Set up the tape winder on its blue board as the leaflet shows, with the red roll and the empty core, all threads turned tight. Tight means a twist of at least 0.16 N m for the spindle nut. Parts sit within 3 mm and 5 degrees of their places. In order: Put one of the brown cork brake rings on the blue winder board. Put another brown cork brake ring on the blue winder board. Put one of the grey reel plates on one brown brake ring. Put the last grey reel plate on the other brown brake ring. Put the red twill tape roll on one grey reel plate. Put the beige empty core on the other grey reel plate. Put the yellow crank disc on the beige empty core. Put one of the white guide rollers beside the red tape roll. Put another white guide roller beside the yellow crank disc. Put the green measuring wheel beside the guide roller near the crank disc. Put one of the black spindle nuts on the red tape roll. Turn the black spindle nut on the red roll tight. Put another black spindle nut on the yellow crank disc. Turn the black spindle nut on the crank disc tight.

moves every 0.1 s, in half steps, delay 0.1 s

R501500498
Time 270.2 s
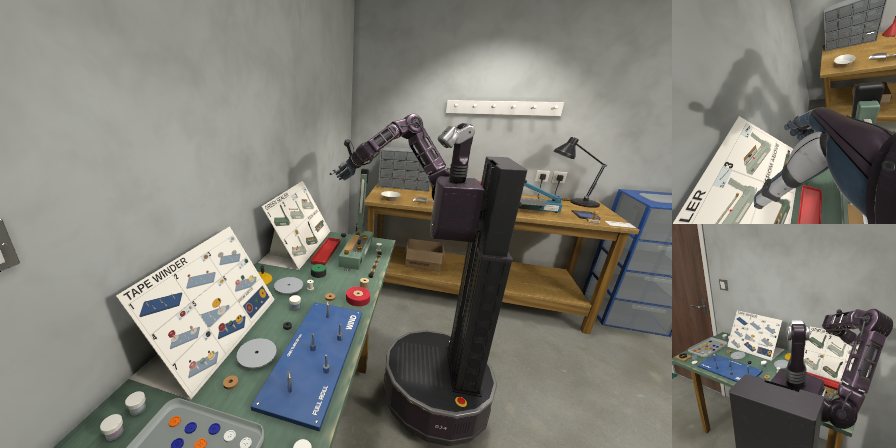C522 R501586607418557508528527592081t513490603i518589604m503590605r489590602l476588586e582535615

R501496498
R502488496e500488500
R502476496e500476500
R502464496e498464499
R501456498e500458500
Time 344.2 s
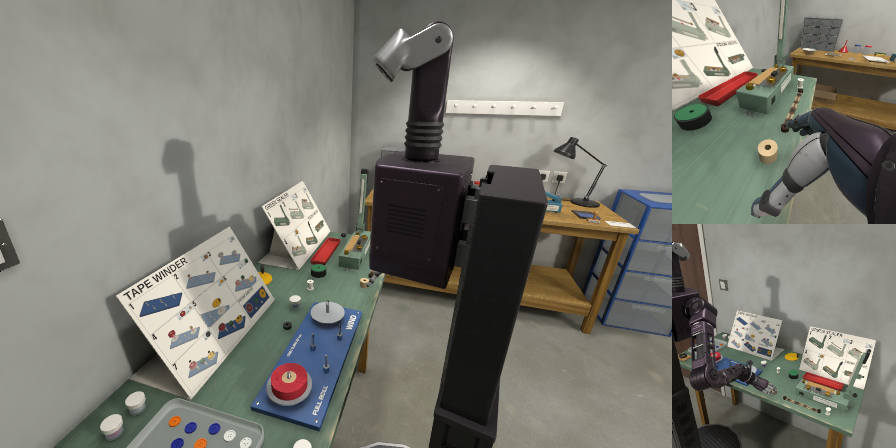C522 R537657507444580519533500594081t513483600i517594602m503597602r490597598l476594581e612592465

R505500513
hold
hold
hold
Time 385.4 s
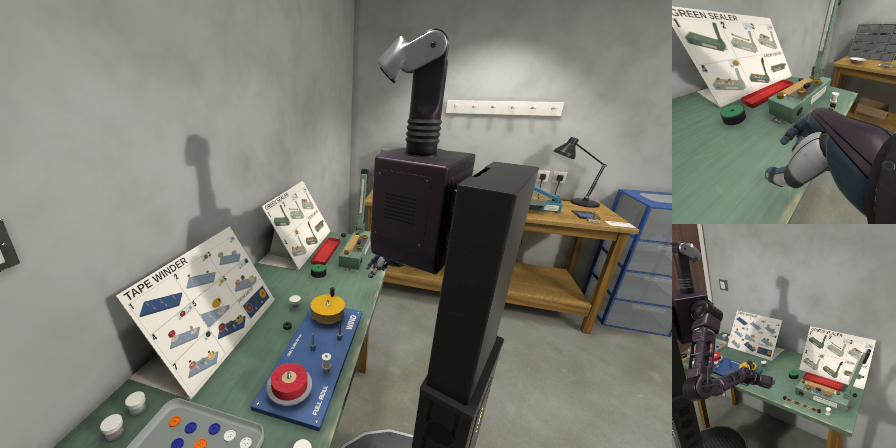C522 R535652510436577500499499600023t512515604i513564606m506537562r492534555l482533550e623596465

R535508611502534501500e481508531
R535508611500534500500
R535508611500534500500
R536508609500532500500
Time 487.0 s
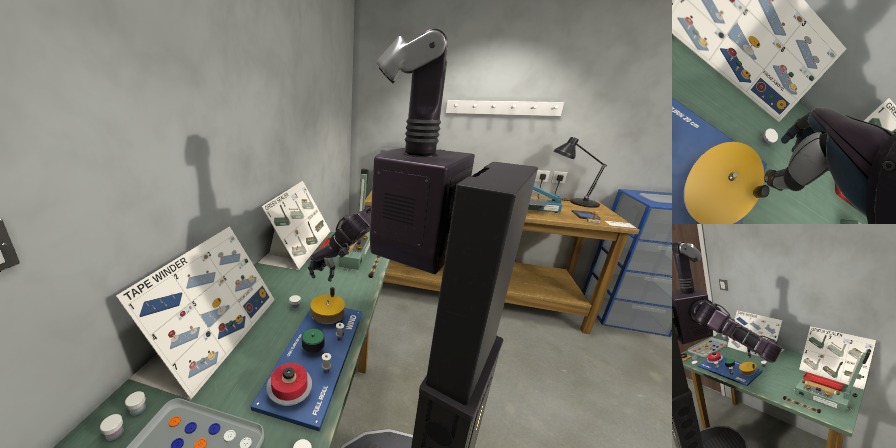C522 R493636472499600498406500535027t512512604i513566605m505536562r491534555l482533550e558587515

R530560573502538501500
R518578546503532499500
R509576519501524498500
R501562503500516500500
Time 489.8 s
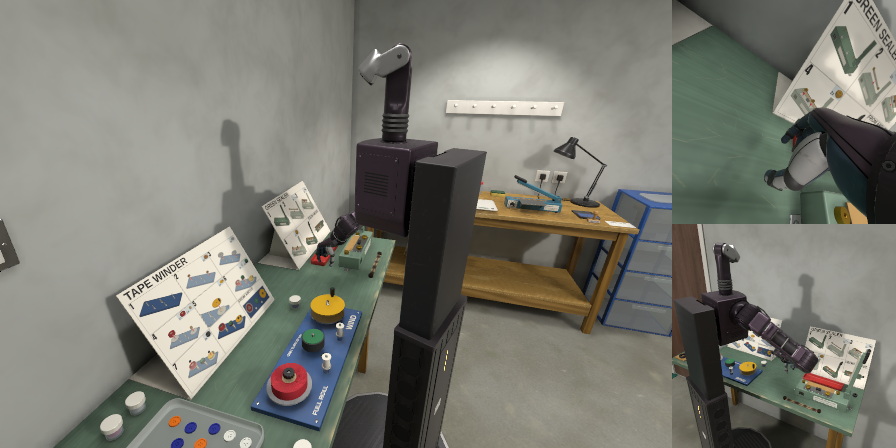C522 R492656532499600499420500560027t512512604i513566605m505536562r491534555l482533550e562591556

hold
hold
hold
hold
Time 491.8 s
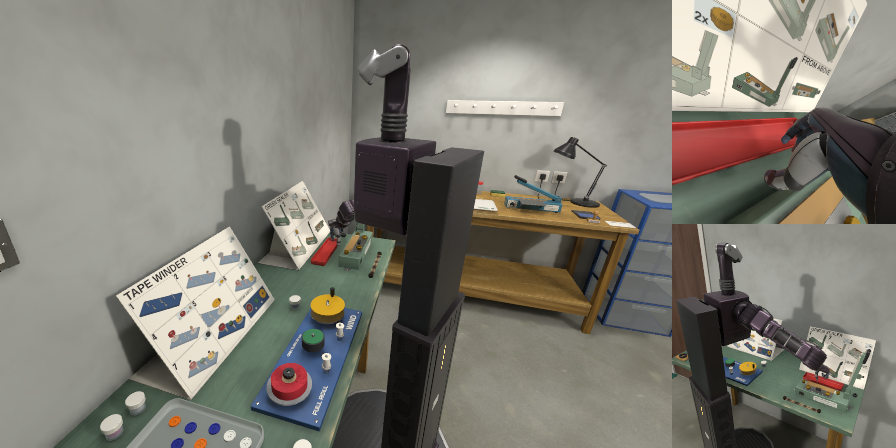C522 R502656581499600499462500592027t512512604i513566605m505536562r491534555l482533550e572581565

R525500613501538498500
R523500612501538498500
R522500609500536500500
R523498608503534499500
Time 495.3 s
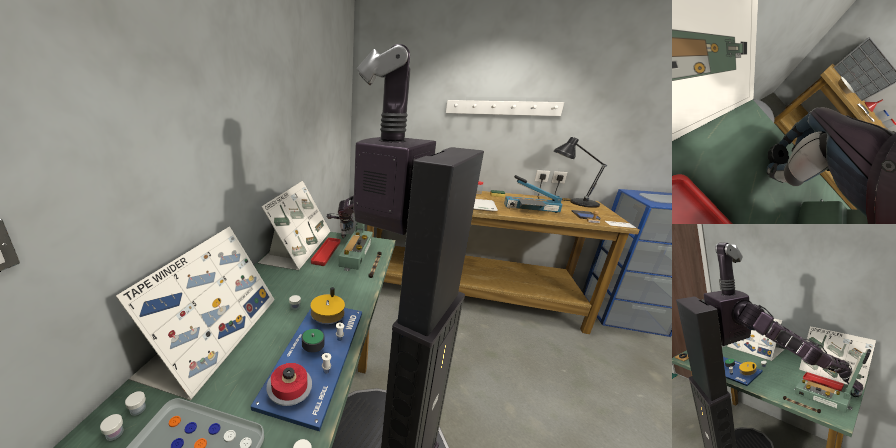C522 R512669627500600501512499599014t513520604i513556605m505536562r491534555l482533550e550589562

R501492498t501517495i502484495
R499482497t501517495m500500497l501500498e510484511
R498464495m500500497r500500498l501500498
R498446490500498500500i503484495r500500498
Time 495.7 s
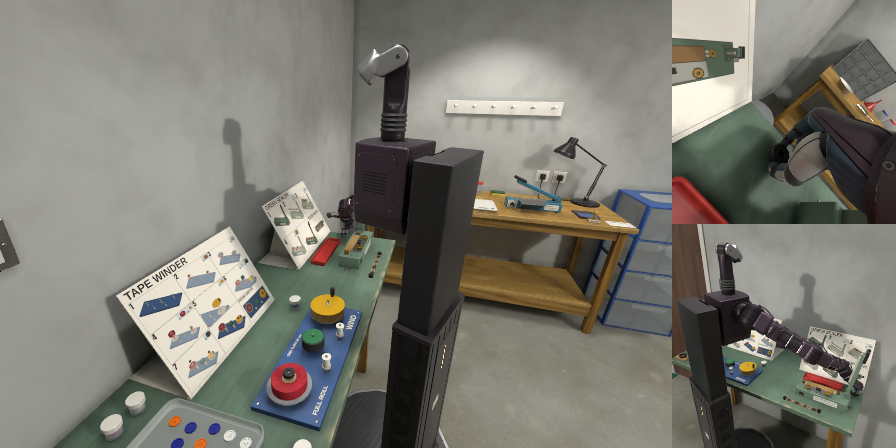C522 R512667627500600501512499599011t513522604i513555605m505537559r491534553l483533548e551587562

R492438470500490500500t502516496m500500497r500500498l500500498
R483444437498476499500
R477456410498466499500m500500498r500500498l500500498
R472468397498462499500m500500498r500501498
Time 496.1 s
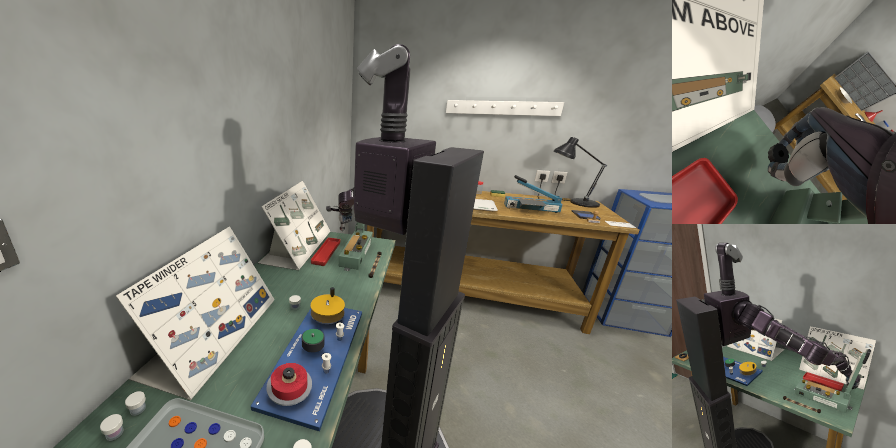C522 R510656619500600501501499600011t513522604i514555605m505537556r492534551l482533546e561580567

R470476394498460499500
R467482395498460499500
R466486396498460499500m500501499r500501498l500501499e514490502
R466488396498460499500
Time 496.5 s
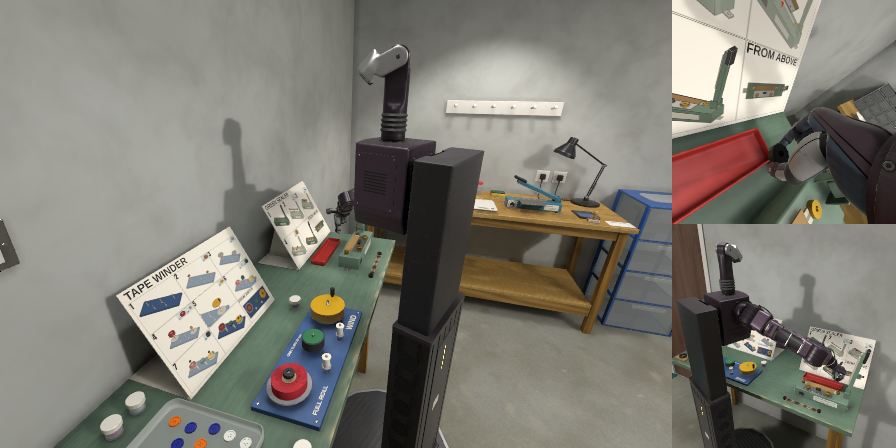C522 R504652599500600501475499597011t513522604i514555605m505537554r492535549l482533544e570577567

R463488399498460499500
R463490399498460499500
R462492401498460499500
R461494403500460500500
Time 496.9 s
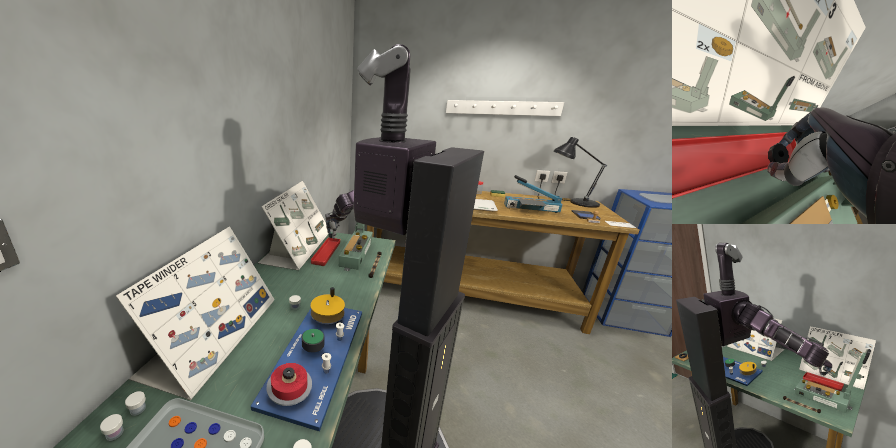C522 R497649579501600500450500586012t513522604i514555605m505538553r492535547l482534543e570577567

R461494403499460502500e478510499
R461494403497460501500
R463494404498460499500
R464494402500460500500
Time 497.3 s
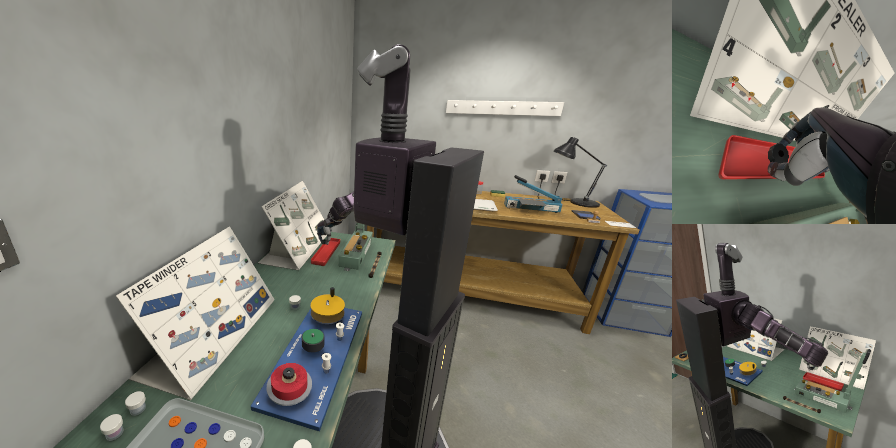C522 R489648560500600500428500569012t513522604i514555605m505538553r492535547l482534543e566580567

R466494401500460500500
R472494399500460500500
R474496398498460499500e462516491
R479496398498460499500e460514491
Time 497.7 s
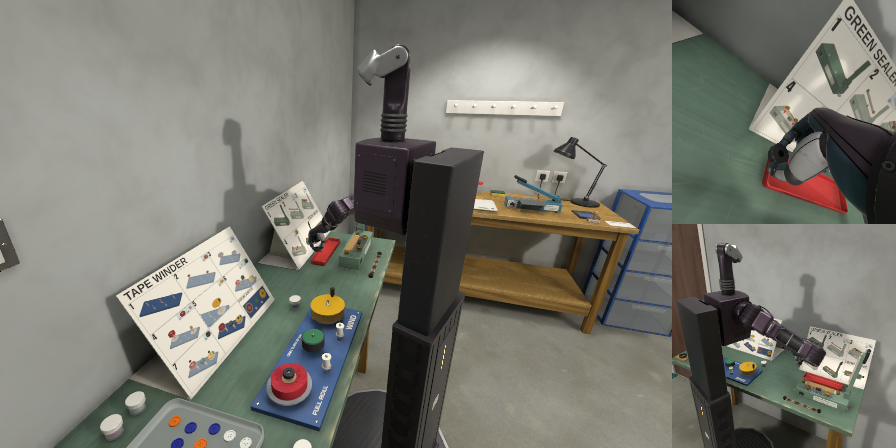C522 R483647541501600501412500547012t513522604i514555605m505538553r492535547l482534543e560584565

R481496397500460500500t503516495r500501499l500501500e458518487
R485494394499460502500e457520484
R489496396499462502500e456520482
R490496392498460499500
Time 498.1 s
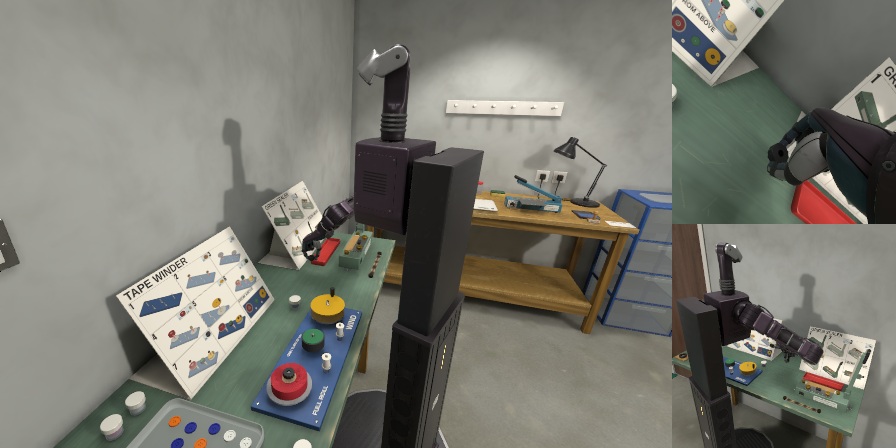C522 R479646520500600500402500521012t514522604i514555605m505538553r492536547l482535543e551588562

R489496394498460499500
R488496393500460500500
R492496393500462500500
R496496395500460500500e438514467
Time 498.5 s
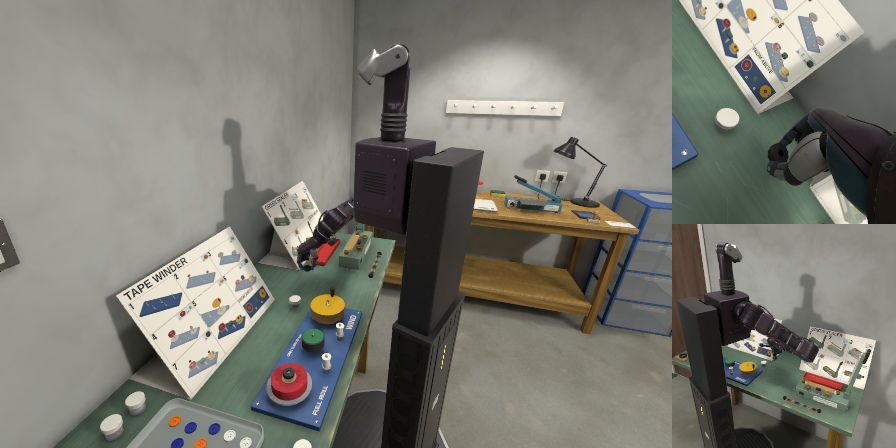C522 R477646499500600500400500494012t514522604i514555605m505538553r492536547l482535543e540592557

R507496398498460499500e444510468
R521496402498460499500e453512468
R542498405498460499500e469516468
R561498409500460500500e479520468
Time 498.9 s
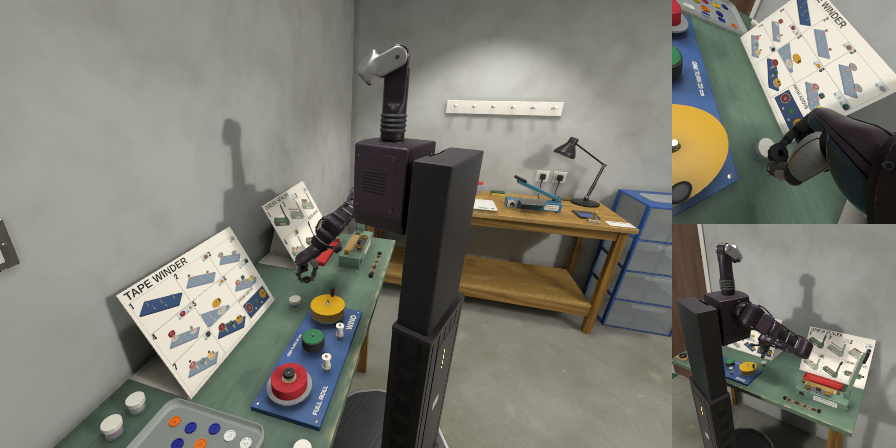C522 R479645480500600500405500467012t514522604i514555605m505538553r492536547l482535543e529595550

R570498420500464500500e489520471
R564500433500470500500e492520474
R554506450498478499500e498518479
R539512467498486499500
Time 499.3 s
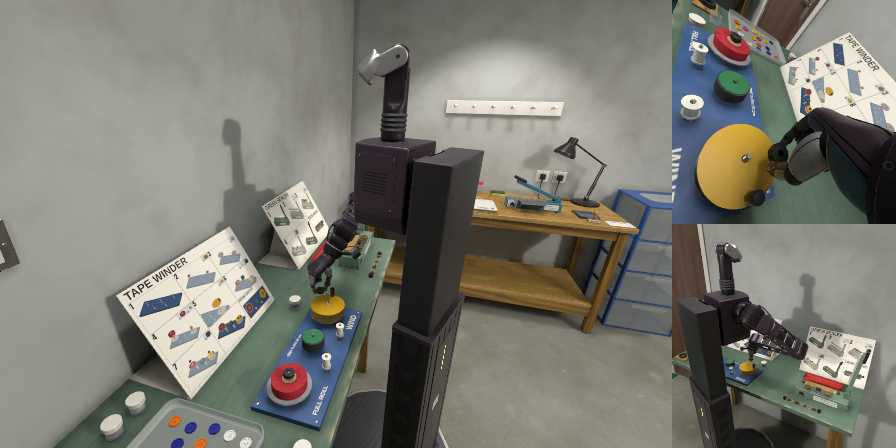C522 R492645465500600500416500446012t514522604i514555605m505538553r492536547l482535543e526599544

R525514483
hold
hold
hold
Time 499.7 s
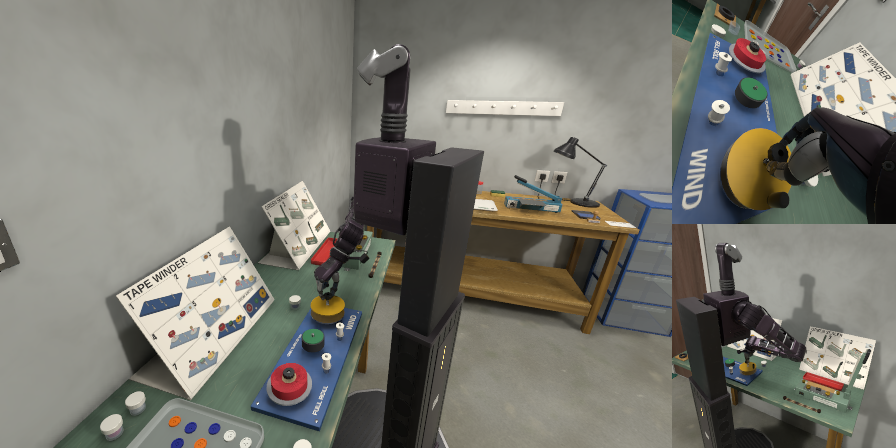C522 R496647462500600499418500443012t514522604i514555605m505538553r492536547l482535543e528602542

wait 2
R500502500
R498508499
R497512501
R498510499t500516496
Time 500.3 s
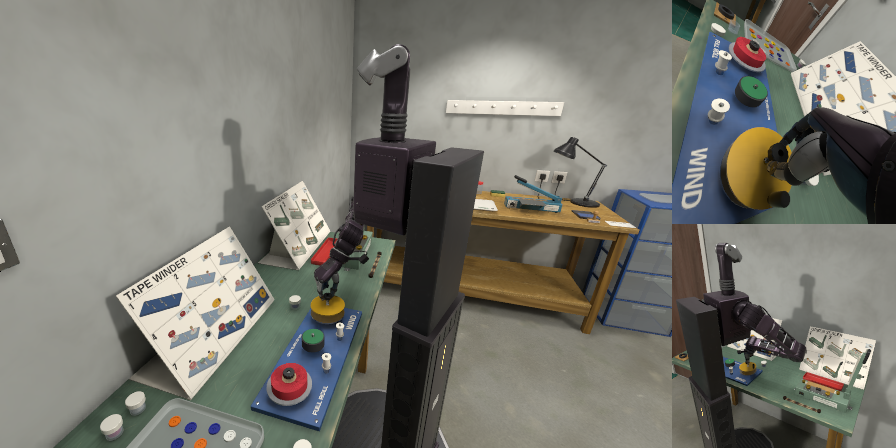C522 R496648462500600500418500443012t514522604i514555605m505538553r492536547l482535543e528602542

R498508499
R499506497
R499506497
R501506498
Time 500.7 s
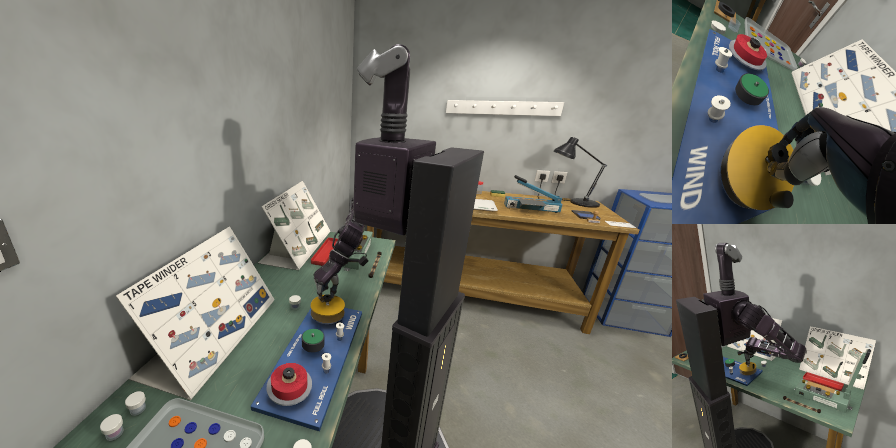C522 R496650462500600499418500443012t513522604i514555605m505538553r492536547l482535543e528603542

R500506500
R498498499
hold
hold
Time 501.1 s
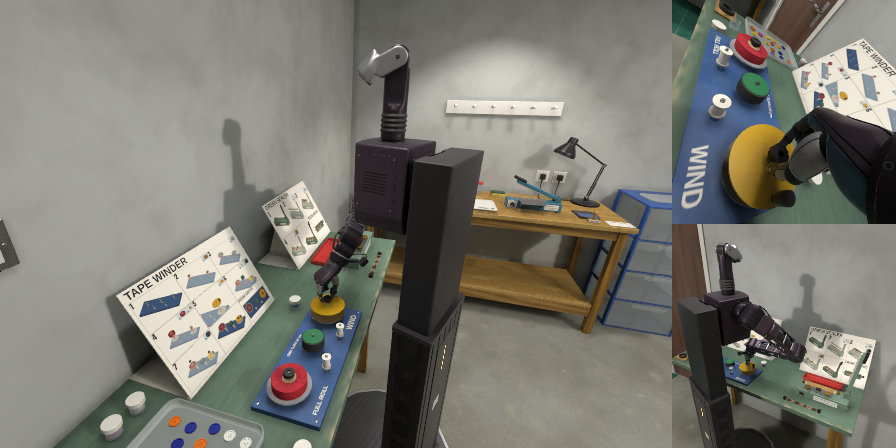C522 R496650462500600499418500443012t513521604i514555605m505538553r492536547l482535543e529603542

R499500497
hold
hold
R498502499t503517495
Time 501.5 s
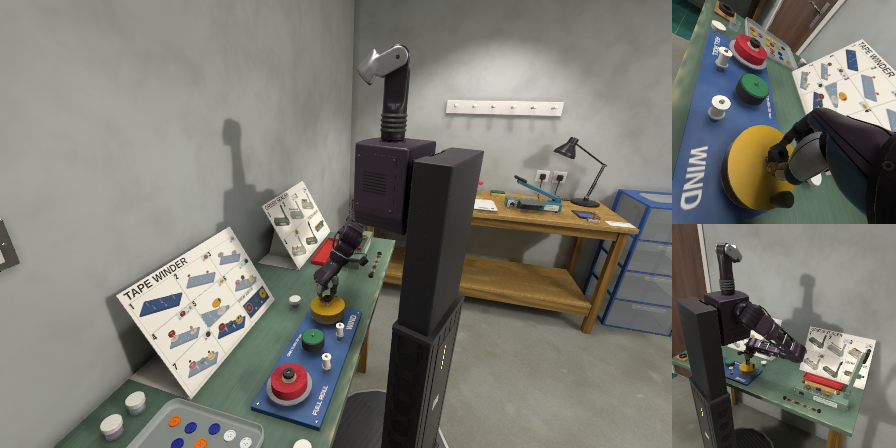C522 R496650462500600499418500443012t513521604i514555605m505538553r492536547l482535543e529603542

R496502498
hold
R497502497
R498502495
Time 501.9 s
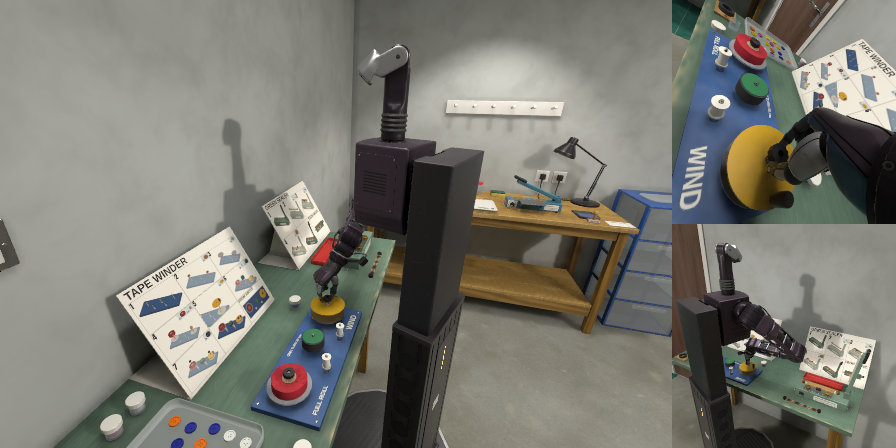C522 R496650462500600500418500443012t514521604i514554605m505538553r492536547l482535543e528603542

R501502494
R503502495
hold
R503502499
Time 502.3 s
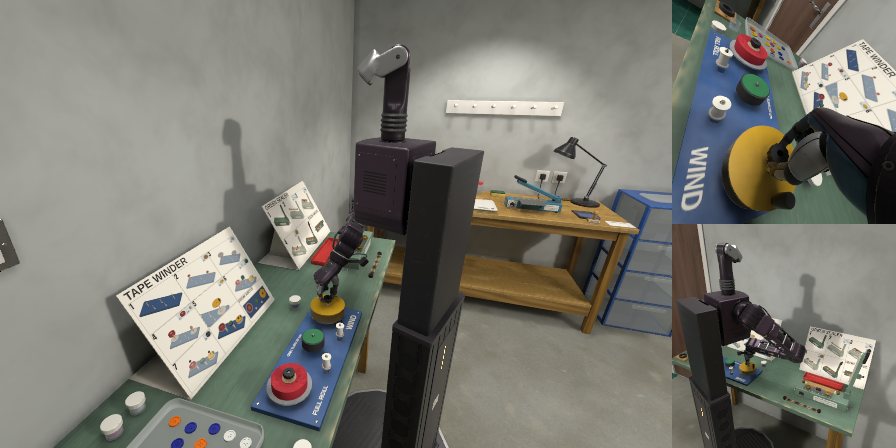C522 R496650461500600500418500443012t514521604i514554605m505538553r492536547l482535543e528603542

R504500502
R501500503
R501500503
R498502504
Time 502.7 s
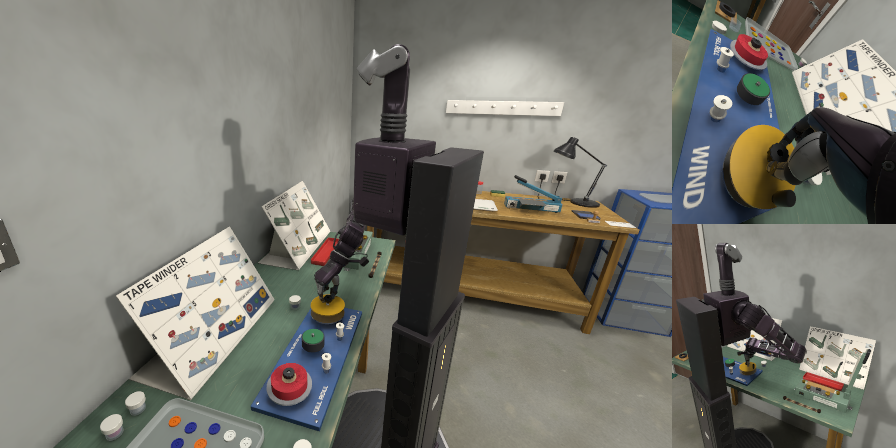C522 R496650462500600499418500443012t514522604i514555605m505538553r492536547l482535543e529603542

R497502503
R496500500
R494500499
R495500497
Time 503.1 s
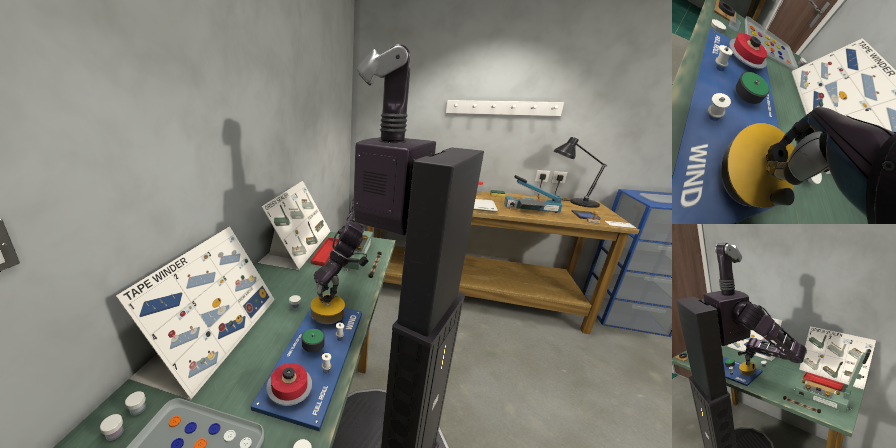C522 R496650463500600499418500443012t514522604i514555605m505538553r492536547l482535543e529603543

R495500496
R497500492t500517495
hold
R500500496
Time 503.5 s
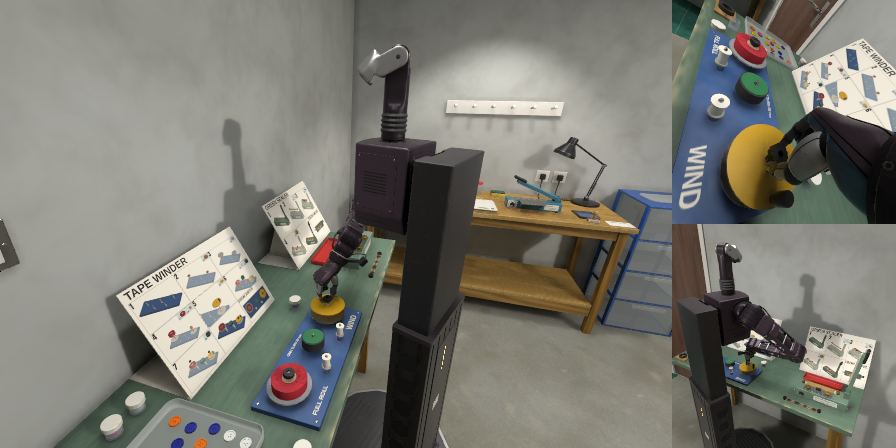C522 R496650462500600500418500443012t514521604i514554605m505538553r492536547l482535543e529603542

R501500498
hold
hold
hold
